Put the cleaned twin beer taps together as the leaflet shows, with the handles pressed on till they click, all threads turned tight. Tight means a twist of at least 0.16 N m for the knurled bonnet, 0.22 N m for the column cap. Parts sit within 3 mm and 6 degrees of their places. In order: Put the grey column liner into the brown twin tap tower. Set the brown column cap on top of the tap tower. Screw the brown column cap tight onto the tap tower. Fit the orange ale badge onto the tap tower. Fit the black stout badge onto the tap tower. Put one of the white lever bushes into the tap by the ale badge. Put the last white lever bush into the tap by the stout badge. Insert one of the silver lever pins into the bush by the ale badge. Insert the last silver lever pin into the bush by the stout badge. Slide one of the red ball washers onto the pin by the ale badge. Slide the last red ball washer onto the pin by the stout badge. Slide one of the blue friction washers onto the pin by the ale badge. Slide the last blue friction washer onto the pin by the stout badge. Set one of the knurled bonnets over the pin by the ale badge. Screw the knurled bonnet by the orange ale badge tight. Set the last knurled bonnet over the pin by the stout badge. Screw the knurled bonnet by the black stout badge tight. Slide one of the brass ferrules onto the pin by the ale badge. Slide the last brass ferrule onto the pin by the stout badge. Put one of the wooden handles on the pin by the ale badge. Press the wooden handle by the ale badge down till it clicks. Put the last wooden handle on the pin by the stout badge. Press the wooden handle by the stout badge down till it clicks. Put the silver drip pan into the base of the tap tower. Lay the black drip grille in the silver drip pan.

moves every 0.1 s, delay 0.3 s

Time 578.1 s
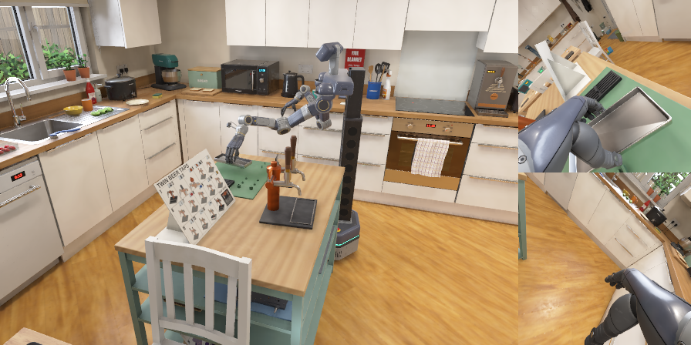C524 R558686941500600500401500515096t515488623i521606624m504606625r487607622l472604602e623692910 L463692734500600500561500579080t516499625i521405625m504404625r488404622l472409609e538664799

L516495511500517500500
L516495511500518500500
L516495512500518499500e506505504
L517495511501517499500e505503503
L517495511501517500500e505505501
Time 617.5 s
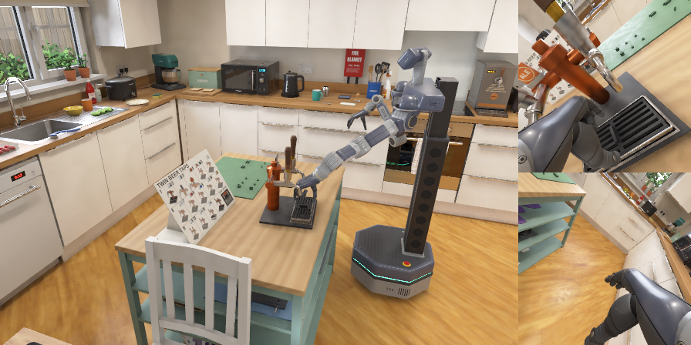C524 R673685858500600500405500530096t515488623i521606624m504606625r487607622l472604602e731692816 L553690611499600500597501477047t515496624i514411625m506456574r490460566l478461560e623648663

L529467484
L525466476
L523467470500501499500
L523468468
L523469468500501500500
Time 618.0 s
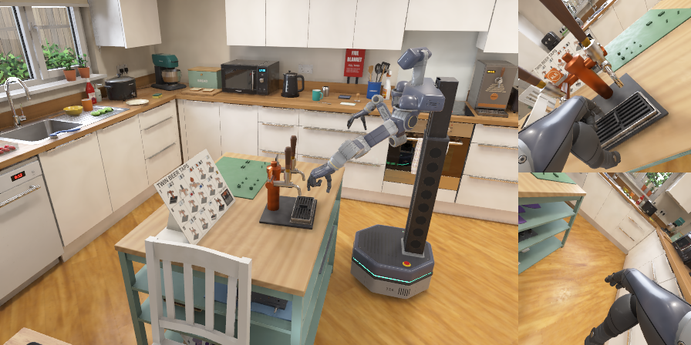C524 R673686858500600500405500530096t515488623i521606624m504606625r487607622l472604602e731692816 L569675604499600499598501478047t515496624i514411625m506456574r490460566l478461560e624646659

L523470469
L519478475
L513493484
L507502492
hold
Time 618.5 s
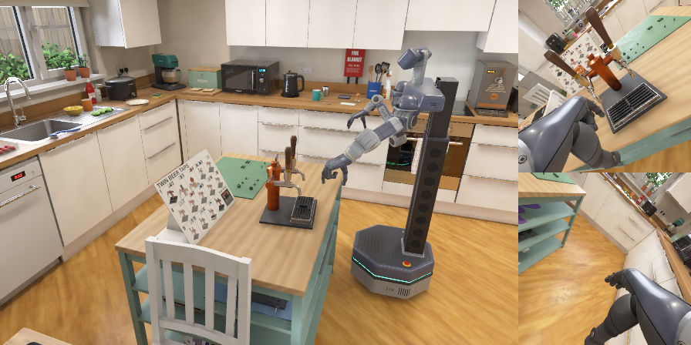C524 R673685858500600500405500530096t515488623i521606624m504606625r487607622l472604602e731692816 L582658587500600500597500476047t515496624i514411625m506456574r490460566l478461560e632632643

hold
hold
hold
hold
hold
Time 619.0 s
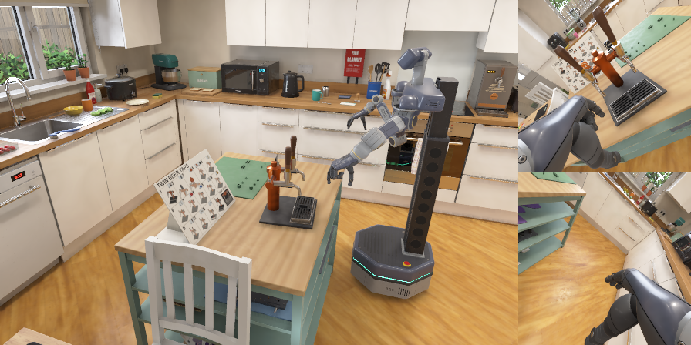C524 R673685858500600500405500530096t515488623i521606624m504606625r487607622l472604602e731692816 L584658583500600500597500476047t515496624i514411625m506456574r490460566l478461560e633631641

hold
hold
hold
hold
hold
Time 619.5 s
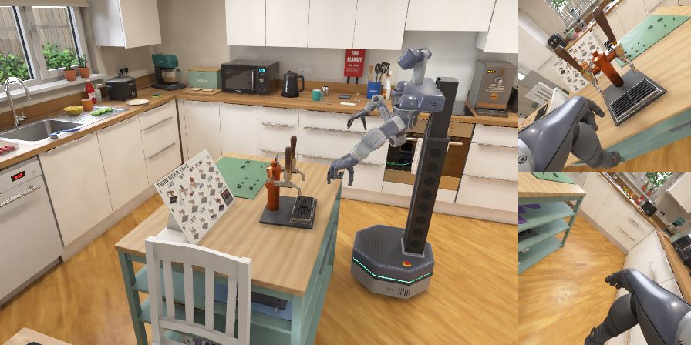C524 R673685858500600500405500530096t515488623i521606624m504606625r487607622l472604602e731692816 L584658583500600500597500476047t515496624i514411625m506456574r490460566l478461560e633631641

hold
hold
hold
hold
hold
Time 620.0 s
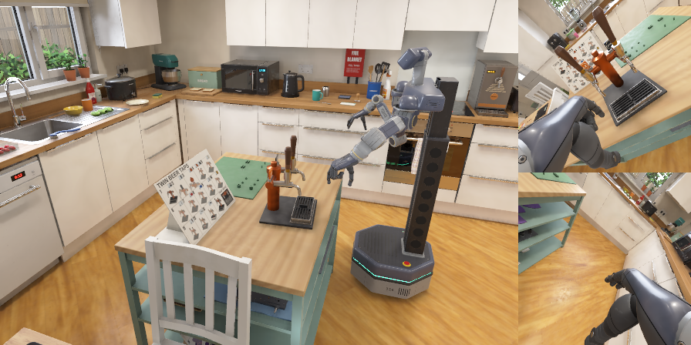C524 R673685858500600500405500530096t515488623i521606624m504606625r487607622l472604602e731692816 L584658583500600500597500476047t515496624i514411625m506456574r490460566l478461560e633631641

done
